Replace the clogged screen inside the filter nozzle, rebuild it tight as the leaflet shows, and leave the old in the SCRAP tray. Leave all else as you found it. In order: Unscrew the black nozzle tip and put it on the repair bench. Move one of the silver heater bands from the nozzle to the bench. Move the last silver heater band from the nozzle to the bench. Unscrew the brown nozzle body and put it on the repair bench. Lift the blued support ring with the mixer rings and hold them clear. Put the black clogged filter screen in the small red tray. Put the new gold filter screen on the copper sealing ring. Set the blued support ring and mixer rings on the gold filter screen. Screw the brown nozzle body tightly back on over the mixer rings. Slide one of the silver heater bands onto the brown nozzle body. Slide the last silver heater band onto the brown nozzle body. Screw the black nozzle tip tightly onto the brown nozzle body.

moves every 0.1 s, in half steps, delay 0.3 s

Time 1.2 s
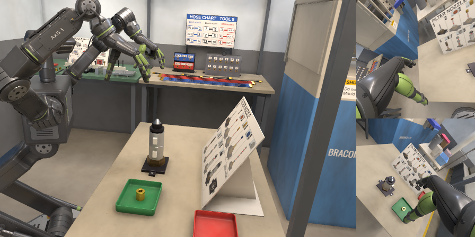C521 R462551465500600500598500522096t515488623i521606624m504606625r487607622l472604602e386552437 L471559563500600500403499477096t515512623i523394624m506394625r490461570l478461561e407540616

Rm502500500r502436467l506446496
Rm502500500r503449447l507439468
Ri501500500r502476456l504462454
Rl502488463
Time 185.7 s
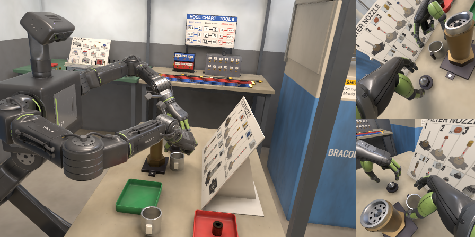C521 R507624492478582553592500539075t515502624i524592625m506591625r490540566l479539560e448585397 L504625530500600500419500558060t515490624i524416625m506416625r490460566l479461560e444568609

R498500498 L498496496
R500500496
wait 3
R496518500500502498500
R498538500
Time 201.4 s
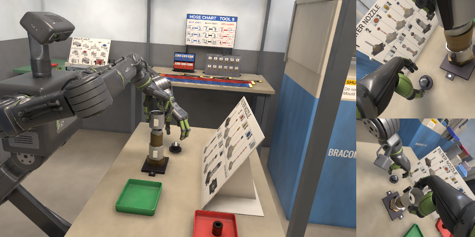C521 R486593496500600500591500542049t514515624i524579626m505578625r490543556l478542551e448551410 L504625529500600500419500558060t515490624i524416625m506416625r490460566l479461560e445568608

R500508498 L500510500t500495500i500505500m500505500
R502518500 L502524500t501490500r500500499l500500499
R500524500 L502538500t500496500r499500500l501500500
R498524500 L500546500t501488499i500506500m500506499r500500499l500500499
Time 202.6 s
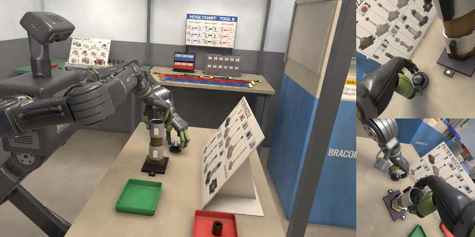C521 R486602496500600500591500542049t514515624i524579626m505578625r490543556l478542551e450555409 L504637530500600500419500558049t515485624i524421625m506421625r490460567l478461560e446573608

R500534496
R500534496
R498530498
R498524498
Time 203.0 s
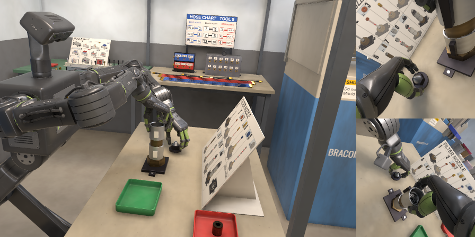C521 R486607496500600500591500543049t514515624i524579626m505578625r490543556l478542551e451558409 L504637530500600500419500558050t515485624i524421625m506421625r490460567l478461560e446573608

R498512498t504541487m500479494
hold
hold
Rt502522496i499488498m500489498 Lt500488500i500512500m500511500
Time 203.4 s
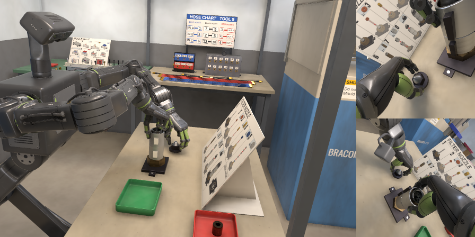C521 R486611496500600500591500542049t514515624i524579625m506578625r490543556l478542551e451561409 L504637530500600500419500558050t515485624i524421625m506421625r490460567l478461560e446573608

R498502498t500501500i500500501m500499500 L498498498500502500500
R498500498t500498500i500502500m500502500e498494500 Lt500489500i500512500m500511500
R498500498500498500500t500497500i500504500m500504500 Lt500501500i500507500m500508500
R498498498t500490499i500510499m500510500r500499502l500499501 Lt501486496i499506498m500505498r500500498l501500498
R498494496t501488500i500511500m500512500r500498504l500498505 L498498500500498500500t503470490i498512496m499511495r500500497l501500497
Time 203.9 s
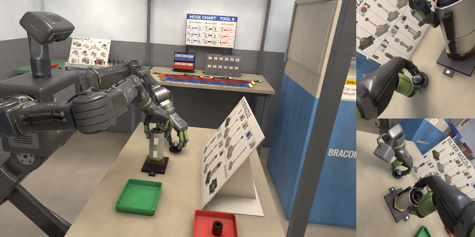C521 R486611496500600500591500542052t514512624i524580626m506580625r490543556l478542551e451560409 L504637530500600500419500559033t515478625i524431626m506430625r490460567l478461560e446573608

R496478498t501493500i500505500m500505500r500499503l501498505 Lt504458483i497517493m499515492
R496458498t501499500r500499506l501498504 L498494498t504462484r500500497l501500497
R496434496t500503500l501500504 L498478498t504462484i498521493m500518493r500500497
R495420490r500499505 L498456498i498522493l501500497
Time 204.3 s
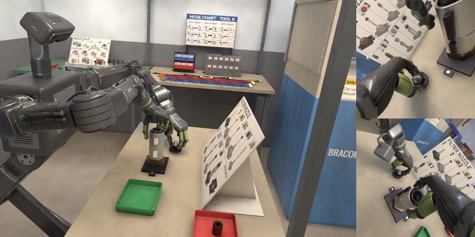C521 R486610496500600500590500543074t515502624i524590626m506590625r490541559l478540555e451559409 L504637530500600500419500558029t516475624i524431625m506432625r490460564l479461557e446573608

R488430469r500500502l500500503 L498428498r500500497e494470500
R481450445500504500500t500501500r500500502 L496408496l500500498e494458496
R472478419500506500500l500500501 L496398494502498500500
R467502404500506500500e448510421 L496394494502494500500r500499497l500499498
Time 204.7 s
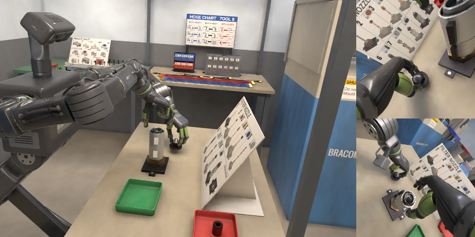C521 R486596493500600500590500543069t515504624i524589626m506589625r490540565l479539559e448553406 L504630530500600500419500558028t516475624i525431625m506432625r490460561l480461554e445570608

R467512396500506500500e437516413 L493390490500482500500
R467512396500508500500 L489390483500468500500
R467514398498508502500 L483402473500448500500
R467514398498506502500 L478420465500430500500r499499499l500499499
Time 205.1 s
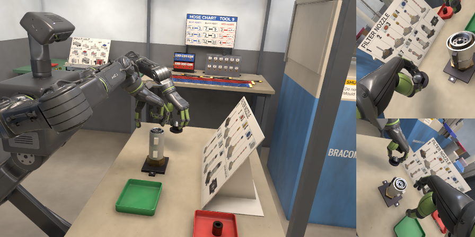C521 R480594474501600500592499539069t515505624i524589626m506588625r490541566l479539560e437555390 L504608529500600500415500553028t516475624i525431625m506432625r490460558l479460552e444561607

R467514398500506500500 L476444459500420500500e524422423
R467514398500506500500 L476466457502416500500e527424406
R467512400500508500500 L476484457502414500500r500498499l500499500e531436396
R469512407500508500500 L476494459500414500500e530450390
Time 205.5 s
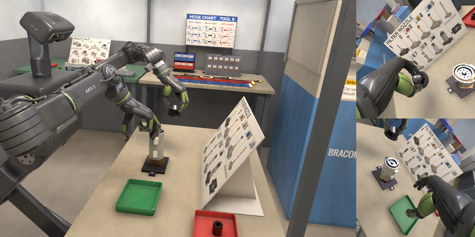C521 R473598452501600500594499534069t515505624i524589626m506588625r490541566l479539560e419562373 L500591522500600499400500509028t516475624i525431625m506432625r490459557l479459551e447546596

R476508429 L476498461500414500500e526460386
R484506453498502502500 L476500461502414500500e512458381
R493500478 L476500461502416500500e489446374
L476498463500416500500e484458381
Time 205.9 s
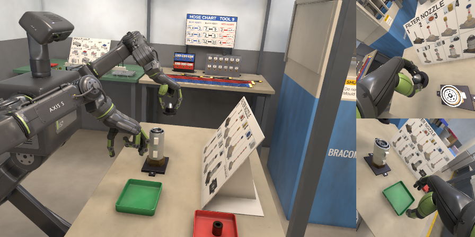C521 R466601432501600501596499529069t515505624i524589626m506588625r490541566l479539560e399570364 L495589513500600499414499448028t516475624i525431625m506432625r490457556l478458551e453535574

R498496502 L476494463500414500500e494486394
L474498463500416500500e493496398
R498498504 L476504463500420500500e497506412
L478508467500430498500e517530441
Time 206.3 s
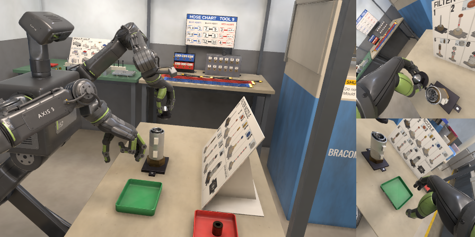C521 R466601429500600500596500529069t515505624i524589626m506588625r490541566l479539560e397572364 L490589504500600500462500408028t516475624i525431625m506432625r490457556l478458551e451527549

L485518479500450500500e531544470
L491526490498472500500e525536489
L496516498498486500500e514520495
hold
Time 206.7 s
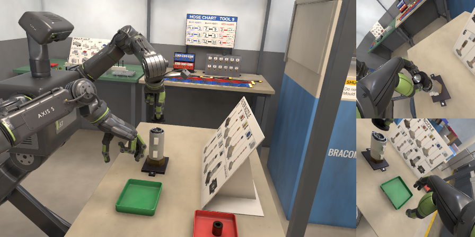C521 R466601429500600500596500529069t515505624i524589626m506588625r490541566l479539560e397571364 L486592496500600501511501401028t516475624i525432625m506432625r490457556l478458551e454532536

hold
hold
hold
hold
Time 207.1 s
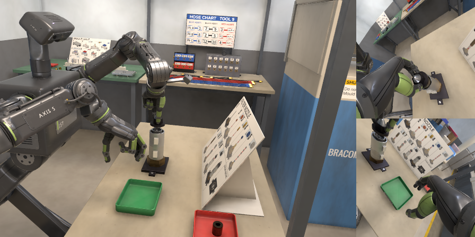C521 R466601429500600500596500529069t515505624i524589626m506588625r490541566l479539560e397571364 L486595496500600500517500401028t516475624i525431625m506432625r490457556l478458551e456535536

L498498506
R498498504
hold
R498498504
hold
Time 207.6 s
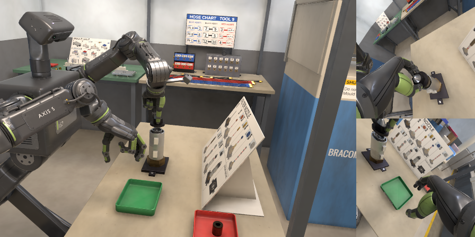C521 R466601429500600500596500529069t515505624i524589626m506588625r490541566l479539560e397571364 L486595496500600500517500401028t516475624i525431625m506432625r490457556l478458551e456535536

hold
L496504502
L496512502e510514501
L496514502e514520503
L498512502e512518501
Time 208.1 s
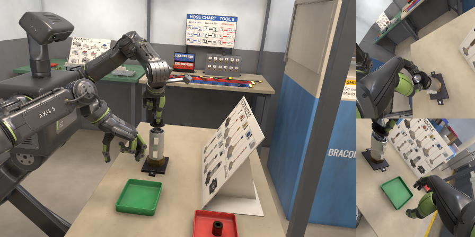C521 R466601429500600500596500529069t515505624i524589626m506588625r490541566l479539560e397571364 L485595496500600500517500401028t516475624i525431625m506432625r490457556l478458551e456535536

L498506502
hold
hold
hold
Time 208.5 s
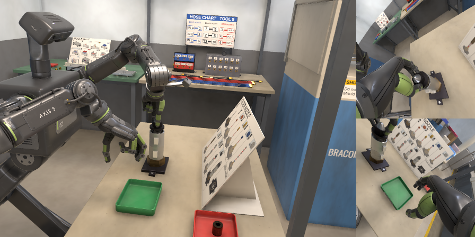C521 R466601429500600500596500529069t515505624i524589626m506588625r490541566l479539560e397571364 L485598496500600500517500401028t516475624i525432625m506432625r490457556l478458551e458538537

L498502502500548500500e476464501
L498502504500596500500e461440518
L498502506500616500500i496522492m500518492
L500502506500616500500
L500502504500616500500
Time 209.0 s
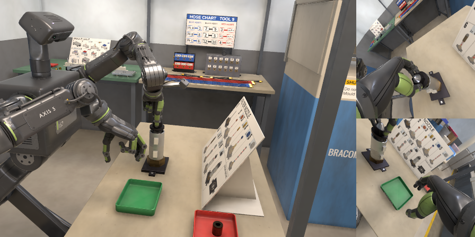C521 R466601429500600500596500529069t515505624i524589626m506588625r490541566l479539560e397571364 L485598496500600500483500401028t516475624i525432625m506432625r490457556l478458551e454531539

L500502502500616500500
L500502502500616502500
L500502500500616502500e500530612
L498502500498616500500
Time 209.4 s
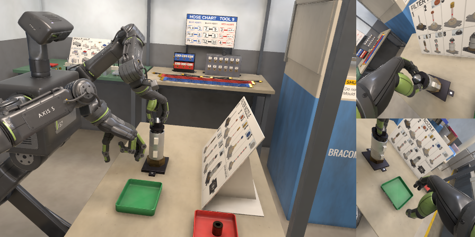C521 R465601430500600500596500529069t515505624i524589626m506588625r490541566l479539560e397571364 L485598497500600500415500448028t516475624i524432625m506433625r490457556l478458551e452529556

L496502500498616500500e498556608
L496502498498608500500
L496500498500598500500
L496500498500594502500t502462484
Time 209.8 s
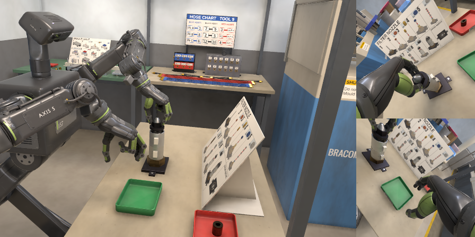C521 R466601430500600500596500529069t515505624i524589626m506588625r490541566l479539560e397571364 L486598497500600500404500530028t516475624i524432625m506432625r490457556l478458551e452538580

L494500498498592502500
L494500498498590502500e531596516
L496500498498592502500
L496500498500596502500
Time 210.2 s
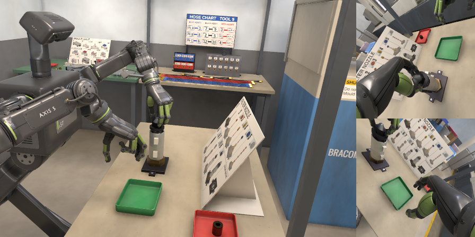C521 R466601430500600500596500529069t515505624i524589626m506588625r490541566l479539560e397571364 L486598497500600501446500584028t514475624i524432625m506432625r490457556l478458551e454551591

L496498498500602500500
L496498498500610502500
L496498500500614502500t506462484e542524414
L494498500500616502500
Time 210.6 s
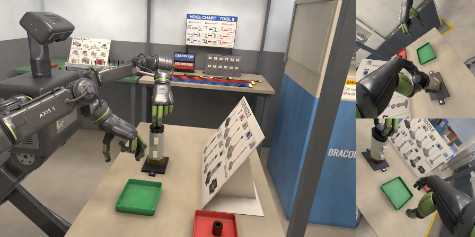C521 R466601430500600500596500529069t515505624i524589626m506588625r490541566l479539560e397571364 L486599497501600500513499599028t513475624i524432625m506432625r490457556l478458551e462566586

L494496500502592500500
L494490500502546500500
L494484502
L492478502500502502500
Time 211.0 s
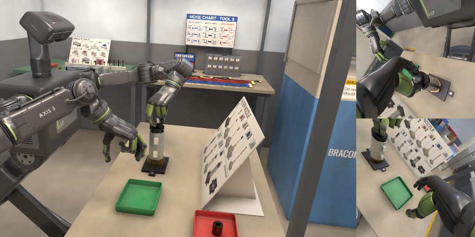C521 R466601429500600500596500529069t515505624i524589626m506588625r490541566l479539560e397571364 L486599496500600500579500561028t515475624i524432625m506432625r490457556l478458551e469570568

L492476502
Li498520493
hold
hold
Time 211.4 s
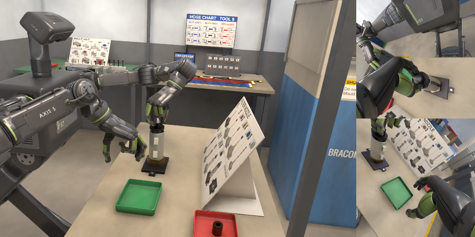C521 R466601429500600500596500529069t515505624i524589626m506588625r490541566l479539560e397571364 L486598496500600500582500557028t516475624i524432625m506432625r490457556l478458551e469570566

L492484502t502479494i498510497m500509496
L492490502t501500500i499500500m499500500e498490500
L494494502500498500500t500502500i499497500m500498500e498490500
L494500502t500503499i500495500m500495500
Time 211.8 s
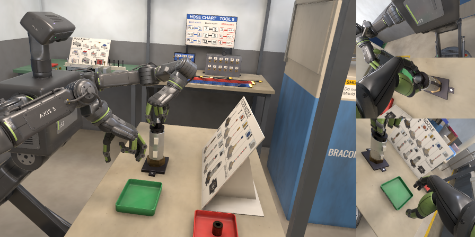C521 R466601429500600500596500529069t515505624i524589626m506588625r490541566l479539560e397571363 L486598496500600500582500557028t515476624i525432625m506433625r490457556l478458551e469570566

Lt501508499i500489500m500489500r500501502l500501501
L500500504500490500500i500493500m500491500r500500504l500500503
L500500504500452500500t501506500m500495500r500501503l500501503
L498500504500410500500t500500501r500502506l501502506
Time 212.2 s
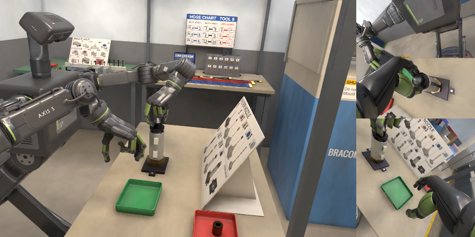C521 R465601429500600500596500529069t515505624i524589626m506588625r490541566l479539560e397572364 L485599496500600500582500557040t514482624i524427625m506427625r490457556l478458551e469569567

L496498504500390500500r500502505e465486592
L496496504498388500500t500497500r500500503l500500503
L496496502498394500500r500500502l500500502e459462566
L498498500498400500500r500500502e460446546
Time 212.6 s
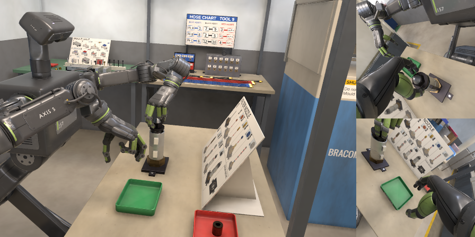C521 R466601430500600500596500529069t515505624i524589626m506588625r490541566l479539560e397572364 L485599497500600501541499591049t515486624i524423625m506422625r490460563l479461557e465568580

L498498500498406500500
L498498500498408500500
L498498500498408500500e482440491
L498498502500408500500
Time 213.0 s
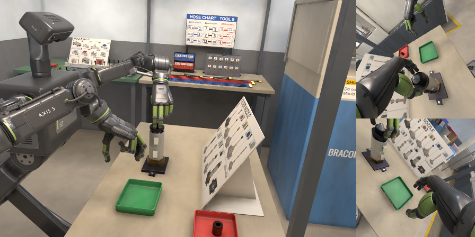C521 R466601429500600500596500529069t515505624i524589626m506588625r490541566l479539560e397572364 L485599497500600501468499595047t516484624i524423625m506422625r490459565l478461559e457558591

L498498502500406500500
L498498500500400500500e502438432
L498498500500392500500
L498498502500386500500
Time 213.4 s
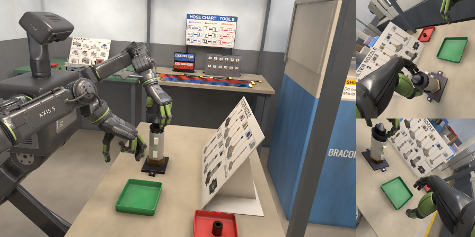C521 R466601429500600500596500529069t515505624i524589626m506588625r490541566l479539560e397571364 L485599497499600500416499554047t516484624i524423625m506422625r490459566l478461559e454546586

L498498502502386500500e500450386
L498498502502386500500e494454382
L498498502502386500500
L496498502500386500500e503494400
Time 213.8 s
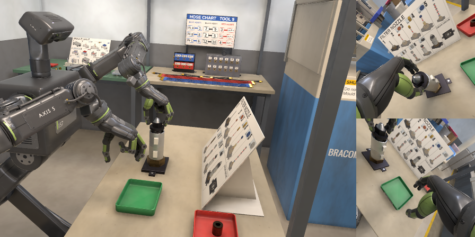C521 R466601429500600500596500529069t515505624i524589626m506588625r490541566l479539560e397571364 L485599496500600499403499476047t516484624i524423625m506422625r490459566l478461559e455535566

L496500502500386502500e499502410
L498498502500386502500e492502416
L498498502500388500500e507522438
L496498500500422500500e518532469
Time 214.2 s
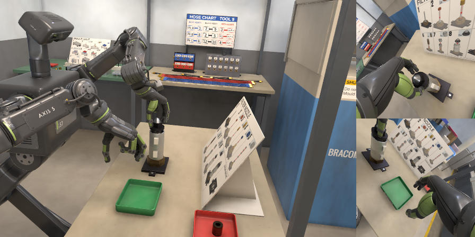C521 R466601429500600500596500529069t515505624i524589626m506588625r490541566l479539560e397571364 L485599496500600499453500412047t516484624i524423625m506422625r490459566l478461559e455531545

L496500502500466500500
hold
hold
hold
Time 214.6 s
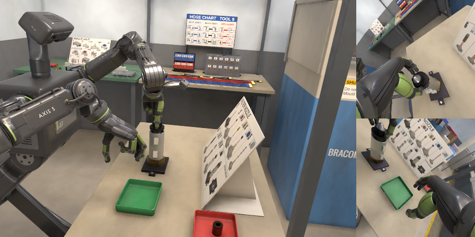C521 R466601429500600500596500529069t515505624i524589626m506588625r490541566l479539560e397571364 L485599496500600500508500400047t516484624i524423625m506422625r490459566l478461559e456535537

hold
hold
L500498502
hold
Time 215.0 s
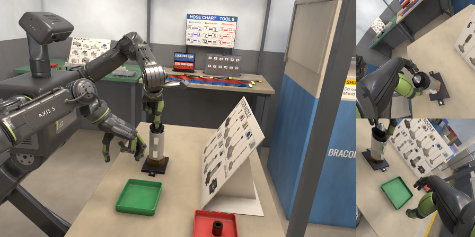C521 R466601429500600500596500529069t515505624i524589626m506588625r490541566l479539560e397571364 L485599496500600500508500400047t516484624i524423625m506422625r490459566l478461559e456535537

hold
Lt499498500i500502500m500502500
Lt499489500i500511500m500511500
L498498502500502500500i500511500m500511500
L498498502500510500500t500489500i500510500m500511500
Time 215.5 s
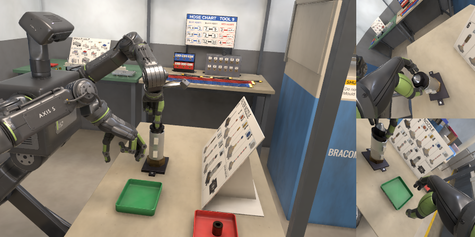C521 R466601429500600500596500529069t515505624i524589626m506588625r490541566l479539560e397571364 L485599496500600500508500400046t515484624i524423625m506423625r490459566l478461559e456535537

L498498502500548500500t501501500i499500500m501500500e484476509
L498500502500588500500t502486496i499507498m500506497r500500499l501500499e477462529
L498500502500608500500t503472490i498514495m500513494r500500497l501500497
L500498502500614500500t504462484i497520493m499518492
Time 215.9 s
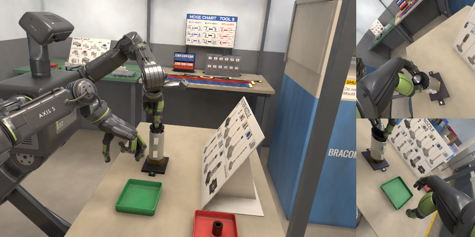C521 R466601429500600500596500529069t515505624i524589626m506588625r490541566l479539560e397571364 L485599496500600500493500400031t515477625i524431626m506431626r490459566l478461559e455533538

L500498502500614500500t503464485r500500497
L500498500500612500500t504463485i497521493m500519492r500500497l500500498
L500498500500612500500l500500498
L498498500498612500500t504464485r500500497l500499498e500534610
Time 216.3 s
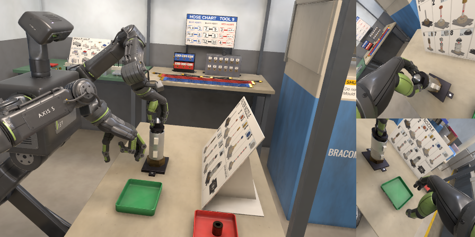C521 R466601429500600500596500529069t515505624i524589626m506588625r490541566l479539560e397571364 L485599496500600500422500437027t515474624i523431625m505432624r490460563l479461556e453530553

L498498498498612502500
L498498498500612500500r500499497l500499498
R498498500 L496498498500604500500t504465486i498520494m500518493l500499498e496558582
L496496498500596500500
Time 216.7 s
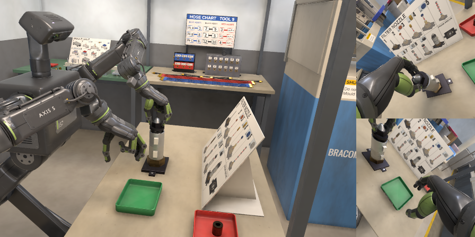C521 R466601430500600500596500529069t515505624i524589626m506588625r490541566l479539560e397571364 L486599497499600500401499515027t514474624i524432625m506432625r490460559l479460554e453537576

L496496496498592500500t504466487i497519494r500499498l500499498
L496496496498590500500t506467487i497518494m499517493e517570527
L494496498500588500500t506470489i497515495m499515494r499499499
L494496498500590500500t506471490r499499499
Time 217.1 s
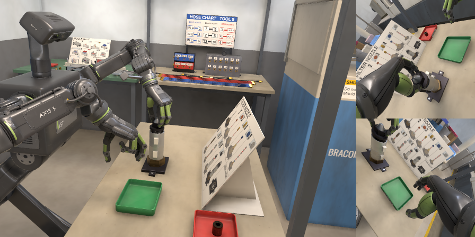C521 R466601430500600500596500529069t515505624i524589626m506588625r490541566l479539560e397571364 L486599497500600501436500577027t512475624i525433625m506432625r490459557l478459552e453549590

L496496498500594502500t505472491m500514495
L496496498500600502500i498515496m500513495
L494496498500606500500t504472491r500499500
L494496500500612500500e542524414
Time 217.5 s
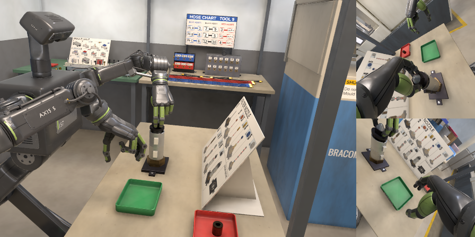C521 R466601430500600500596500529069t515505624i524589626m506588625r490541566l479539560e397571364 L486599497501600500496500600028t514475624i524433625m505433625r490458556l478458551e459562589

L494496500502614500500t504473491i498514496m501511496
L494496500502590502500t503473491
L494496500502546502500
Lt502472490
